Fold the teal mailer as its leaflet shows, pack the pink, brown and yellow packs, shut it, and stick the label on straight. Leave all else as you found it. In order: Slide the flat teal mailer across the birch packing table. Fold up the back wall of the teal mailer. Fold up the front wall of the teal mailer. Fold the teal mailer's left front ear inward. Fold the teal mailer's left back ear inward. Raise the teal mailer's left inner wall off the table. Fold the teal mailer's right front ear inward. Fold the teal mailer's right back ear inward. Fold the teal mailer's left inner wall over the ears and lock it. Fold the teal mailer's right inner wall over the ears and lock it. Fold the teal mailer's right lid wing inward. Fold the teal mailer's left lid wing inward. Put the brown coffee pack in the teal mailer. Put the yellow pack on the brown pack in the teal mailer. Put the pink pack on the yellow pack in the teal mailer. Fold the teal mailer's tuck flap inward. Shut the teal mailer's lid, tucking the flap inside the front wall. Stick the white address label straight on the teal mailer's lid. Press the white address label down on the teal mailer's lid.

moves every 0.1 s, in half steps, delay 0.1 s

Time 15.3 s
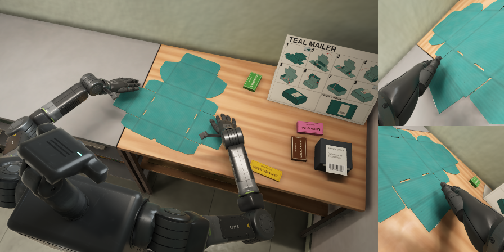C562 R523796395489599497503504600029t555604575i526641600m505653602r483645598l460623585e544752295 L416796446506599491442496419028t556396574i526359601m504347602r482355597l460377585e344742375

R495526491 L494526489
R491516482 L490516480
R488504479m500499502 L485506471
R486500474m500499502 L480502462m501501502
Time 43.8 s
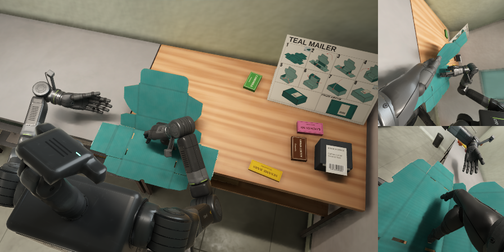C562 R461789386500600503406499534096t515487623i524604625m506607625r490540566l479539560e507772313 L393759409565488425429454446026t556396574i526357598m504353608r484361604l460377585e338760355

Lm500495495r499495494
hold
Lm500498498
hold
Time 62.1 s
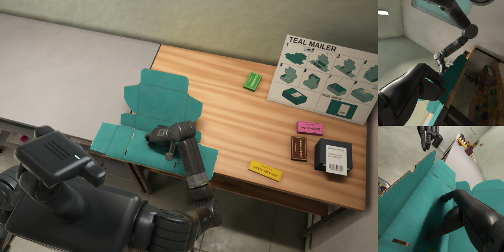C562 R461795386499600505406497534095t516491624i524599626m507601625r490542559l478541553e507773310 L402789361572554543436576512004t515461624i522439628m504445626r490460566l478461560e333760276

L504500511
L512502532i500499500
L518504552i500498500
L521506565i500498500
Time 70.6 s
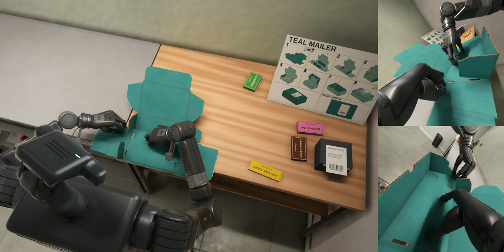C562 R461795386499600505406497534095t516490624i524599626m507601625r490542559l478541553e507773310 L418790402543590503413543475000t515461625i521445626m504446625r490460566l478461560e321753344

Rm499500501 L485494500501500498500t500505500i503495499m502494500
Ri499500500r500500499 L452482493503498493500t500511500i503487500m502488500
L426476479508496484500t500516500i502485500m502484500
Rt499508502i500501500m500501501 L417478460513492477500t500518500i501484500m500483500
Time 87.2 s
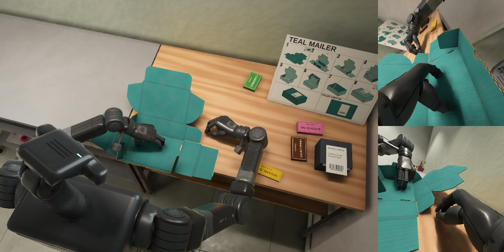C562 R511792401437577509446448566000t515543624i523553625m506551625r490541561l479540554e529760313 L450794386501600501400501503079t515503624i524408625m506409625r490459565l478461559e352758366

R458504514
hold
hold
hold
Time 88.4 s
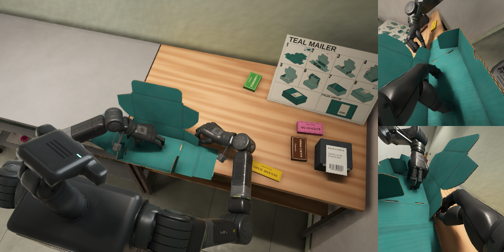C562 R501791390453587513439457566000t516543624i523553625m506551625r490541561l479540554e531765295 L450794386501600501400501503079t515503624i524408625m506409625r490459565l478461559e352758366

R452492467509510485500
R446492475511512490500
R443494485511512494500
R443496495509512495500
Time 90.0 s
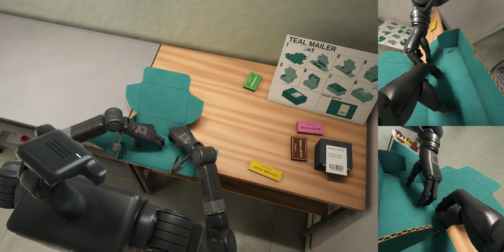C562 R476790389470590531448457574000t516543624i523553625m506550625r490541561l479540554e519773284 L450794386501600501400501503079t515503624i524408625m506409625r490459565l478461559e352758366

R550494473497488503500
R557498482497486503500
R561500488494484504500
R560502495494486504500
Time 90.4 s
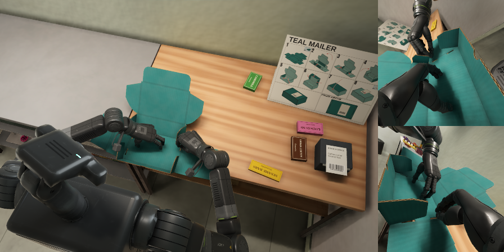C562 R485789383467590527443458570000t516543624i523553625m506551625r490541561l479540554e527768280 L450794386501600501400501503079t515503624i524408625m506409625r490459565l478461559e352758366

R540500499
R517500501497496501500
hold
hold
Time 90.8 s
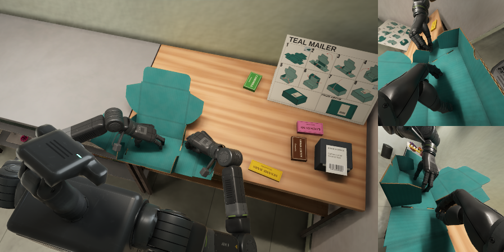C562 R493789381463590523439458567000t516543624i523553625m506551625r490541561l479540554e532765281 L450794386501600501400501503079t515503624i524408625m506409625r490459565l478461559e352758366

hold
R499500502499500502500
R501492498492506512500t500497500i501504501m500505501l500500501
R502482492485512524500t499475503i502524504m501523504r500500502l500500502
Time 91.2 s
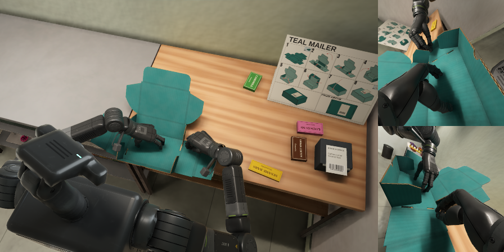C562 R493788381463590522439458568000t516543624i523553625m506551625r490541561l479540554e532765281 L450794386501600501400501503079t515503624i524408625m506409625r490459565l478461559e352758366

R503476488479518530500t499457502i503539502m501542503l501498503
R501476487479518532500t500452499i501541499m500542500r500500502l501498503
R501476487479518532500i498530495r500500502l500499503
R501476487480518533500i498515496m499516496r500500502
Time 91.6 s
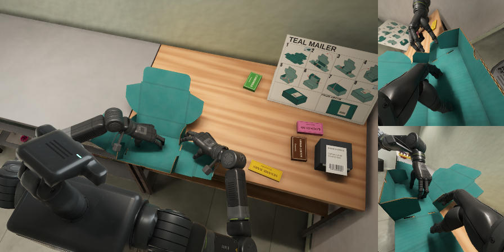C562 R493784378448584516456457579080t515499626i526595627m507593628r490541563l479538558e532765278 L450794386501600501400501503079t515503624i524408625m506409625r490459565l478461559e352758366

R501476487480518533500r500500502
R502476490479518532500r500500502
R501480494479516532500
R501482498479518532500
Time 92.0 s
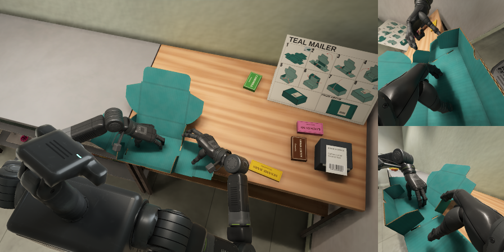C562 R493779376433573512475461589096t515490624i524604624m506604625r490540565l478539559e531765274 L450794386501600501400501503079t515503624i524408625m506409625r490459565l478461559e352758366

R499488506480518535500
R500490513480518533500
R500494520479516532500
R498496523479518532500
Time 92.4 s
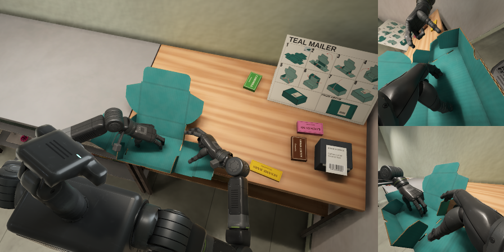C562 R492776376421560512491469595096t515490624i524604624m506604625r490540566l478539559e530766272 L450794386501600501400501503079t515503624i524408625m506409625r490459565l478461559e352758366

R498496523479518532500
R498496523479518532500
R498496523479518532500
R498496523480518533500
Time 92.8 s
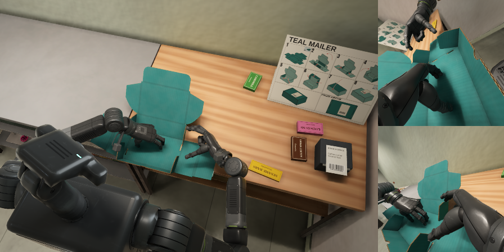C562 R492774380410541515509484598096t515490624i524604624m506604625r490540566l478539559e527768273 L450794386501600501400501503079t515503624i524408625m506409625r490459565l478461559e352758366

R498496523481518531500
R496498522481516531500
R493498521483514527500
R489500519485512522500
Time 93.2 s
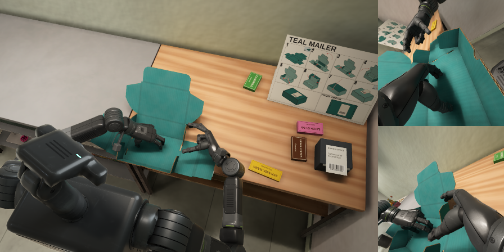C562 R491773384405524521522500598096t515490624i524604624m506604625r490540566l478539559e525770273 L450794386501600501400501503079t515503624i524408625m506409625r490459565l478461559e352758366

R484500515490508513500
R481502513494504508500
R477502511
R475504511
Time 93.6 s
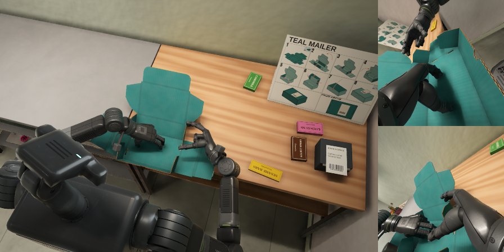C562 R488773387405517525526508596096t515490624i524604624m506604625r490540566l478539559e523771274 L450794386501600501400501503079t515503624i524408625m506409625r490459565l478461559e352758366

R475504511
R478504510
R476504509
R476504509
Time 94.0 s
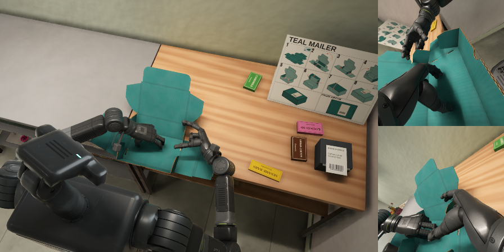C562 R483773388405517525526508596096t515490624i524604624m506604625r490540566l478539559e521772275 L450794386501600501400501503079t515503624i524408625m506409625r490459565l478461559e352758366

R485502509
hold
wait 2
R499500502
R500502500
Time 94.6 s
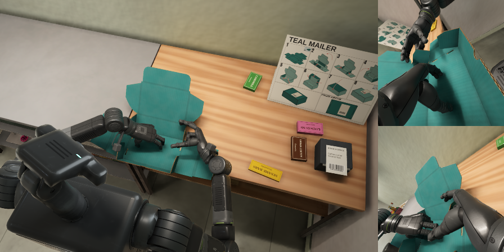C562 R481774389405517525526508596096t515490624i524604624m506604625r490540566l478539559e520773276 L450794386501600501400501503079t515503624i524408625m506409625r490459565l478461559e352758366

R495506491
R494510480
R491508472
R492506470501500498500
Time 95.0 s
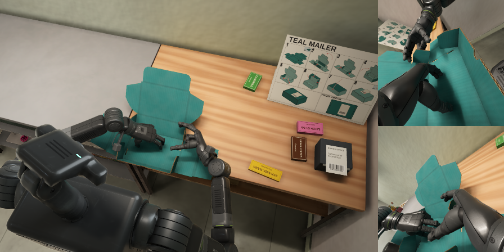C562 R480775386405517525526508596096t515490624i524604624m506604625r490540566l478539559e519773274 L450794386501600501400501503079t515503624i524408625m506409625r490459565l478461559e352758366

R492502470503500499500
R490502469
R489502466499500502500
R488504468497500501500
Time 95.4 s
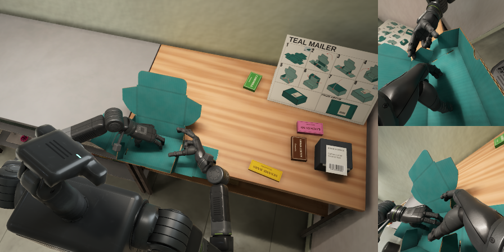C562 R478775380405517525527507596096t515490624i524604624m507605625r490540566l478539559e518772267 L450794386501600501400501503079t515503624i524408625m506409625r490459565l478461559e352758366

R491508472m499499501
R493512477503500499500
R495518482512500497500
R494522489520500494500
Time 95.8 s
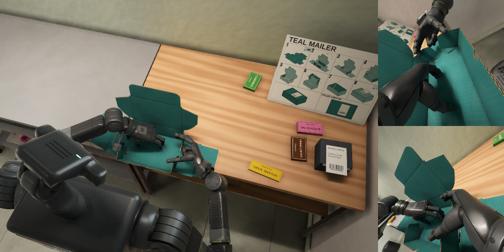C562 R477776374405517526527505596096t515490624i524604624m507605626r490540566l478539559e517771261 L450794386501600501400501503079t515503624i524408625m506409625r490459565l478461559e352758366

R496518494515500496500m498499500
R498512499507500499500
Rt494499500m498499500
Rt492499499m498499500
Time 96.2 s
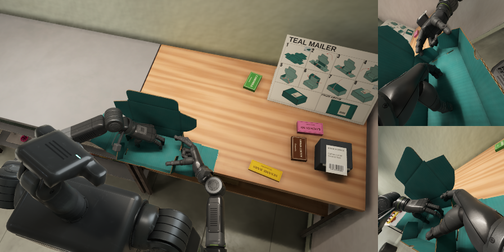C562 R476778372405517527527496596096t521490624i524604624m507604625r490540566l478539559e512773259 L450794386501600501400501503079t515503624i524408625m506409625r490459565l478461559e353758366

Rt490499499
R500506504t490500499
R500508504t494507501i500491501m499495500
R502510505503500499500t495513501i500485501m500490500
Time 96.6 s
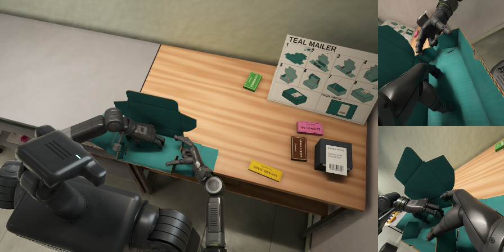C562 R476778372405517527527496596096t519490624i524604624m507604625r490540566l478539559e512773259 L450794386501600501400501503079t515503624i524407625m506409625r490459565l478461559e352758366

R501512507505500498500t496513501i500486501m500488500
R501512507505500498500i500488500m499488500
R501512507505500498500i500495500m499488500
R501512507505500498500t495498498i500496500m499495500
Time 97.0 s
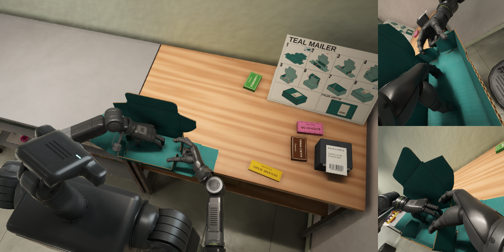C562 R477779373406517528527493596068t521506627i524586625m508591625r490540566l478539559e510773260 L450794386501600501400501503079t515503624i524408625m506409625r490459565l478461559e352758366

R502514505505500498500t492484497m499495500
R500516504505500498500t491497499i499496500m499496500
R500518504505500498500t491513500i499490500m499490499r500500498l501501498
R500518504505500498500t491529497i499485498m499485497r500500497
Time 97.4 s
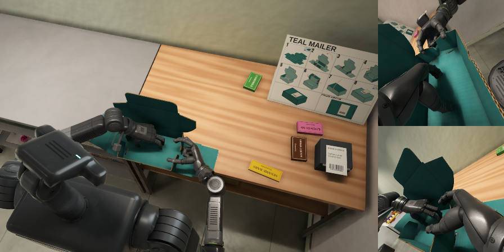C562 R477779374406517528527489596066t527504626i524582626m507586625r490540566l478539559e509774261 L450794386501600501400501503079t515503624i524407625m506409625r490459565l478461559e352758366

R502520505507500499500t491528496i499486498m498484497l501501497
R502518505t492520494i500495499m498489498r500500497
R500518504504500500500t493501499i500504501m498497500r500500497l500500498
Rt493491501i500508501m498501501l500500498
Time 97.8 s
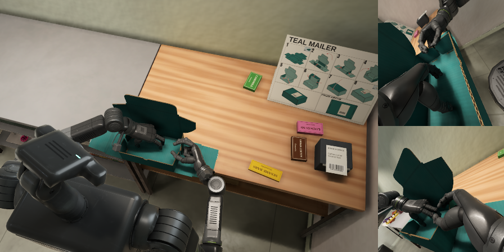C562 R478780375406517529527485595022t523535621i523569624m508575623r490541562l479540556e507775262 L450794386501600501400501503079t515502624i524407625m506409625r490459565l478461559e353758366

Rt493485503i500508501m498503501r500500497l500500498
Rt492484502i501507500m498504501l500501498
Rt492484502m498504501r500501497l500501498
Rt492484502i501504500m498504501r500501499
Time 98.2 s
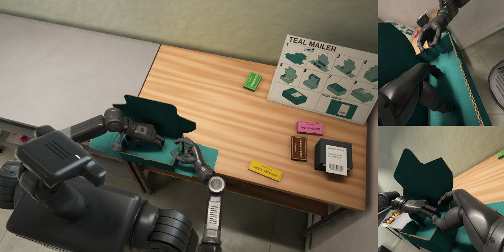C562 R478780375406517529527484595035t524529623i523579625m508578624r490541559l478540553e506776262 L450794386501600501400501503079t515502624i524407625m506409625r490459565l478461559e353758366

Rm498503501r500501501l500500501
Rt491486501m498503500r500500502l501499502
Ri500501500r500500503l501499503
Rt490487500i500501500
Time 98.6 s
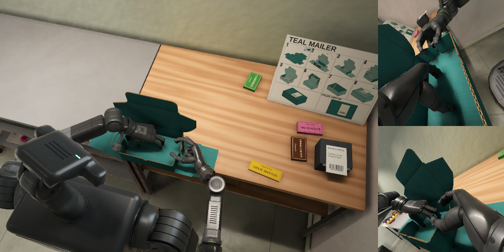C562 R478780375406517529527484595042t525524624i524581625m508581625r490541560l479540554e506775262 L450794386501600501400501503079t515502624i524407625m506409625r490459565l478461559e353758366

Rr500500503l500500502
Rt490488501l500500502
Rr500499502
L494520499
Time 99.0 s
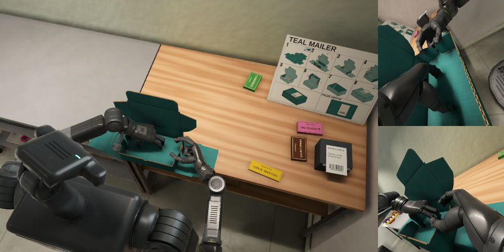C562 R478780375406517529527484595046t526522624i524582625m508582625r490541563l479540557e507775262 L450794386501600501400501503079t515502624i524407625m506409625r490459565l478461559e353758366

Rt489489500i500501500l500500501 L494502499
Rr500500501 L495478497
Rm498501500 L497448497t500497500i500501500
L498420495t500500499i500499500r500500501l501500501
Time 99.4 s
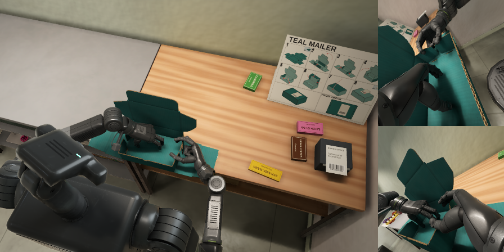C562 R478780376406517529527484595047t526520624i524583625m508582625r490540564l478540558e507775262 L449792386501600500400501503077t515499625i524407625m506407626r490459565l478461559e352758366

L489412486499498497500t500501500
L478412481500498496500i500499500
L455426477501496489500
L434444476500494480500
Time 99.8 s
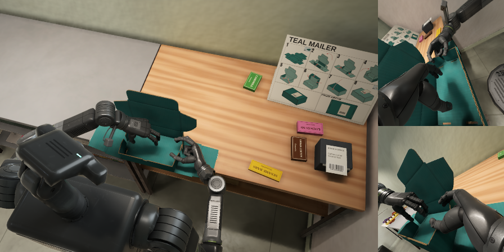C562 R478780375406517529527484595048t526521624i524583625m508583625r490540565l478540558e507775262 L446776383503600501400503502078t515500625i524406625m506407626r490459566l479461559e350753369

Rl500499501 L406472474500490471500
L389490473498490466500
L377504471500488462500
R496518498 L380510473500488462500
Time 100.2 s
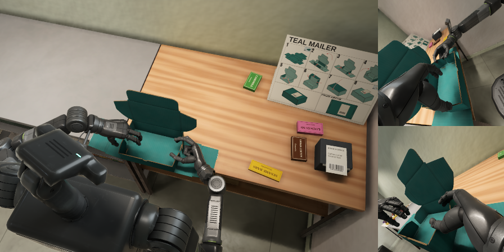C562 R478780375406517529527484595048t526520624i524583625m508583625r490540565l478539559e507775262 L429770378522598502403522496078t515500625i524406625m506407626r490459566l479461559e328749358

L402518479502490468500
L427524486503490475500
L442528491503490479500e452422447
L446532493502492481500e468454445
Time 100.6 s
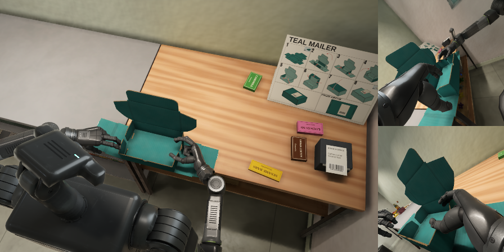C562 R478780375406517529527484595048t526520624i524583625m508583625r490540565l478539559e507775262 L411773373541591505410542490078t515500625i524406625m506407626r490459566l479461559e303728338

L446542493502492481500e480494429
L449548492503490479500e495538405
L447554491504490478500e510570379
L437566488505488474500e532592354
